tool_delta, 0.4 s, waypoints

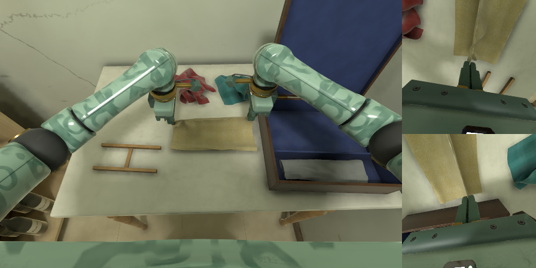R 162 498 378, -1 100 2, 0 -2 100, 2. L -97 497 365, 0 100 4, -1 4 -100, 1. Base. Head 0 58. Camera 566, 0 85 53, 100 0 0

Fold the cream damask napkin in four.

R500523526502499500501 L496481528497499500501 B500500500
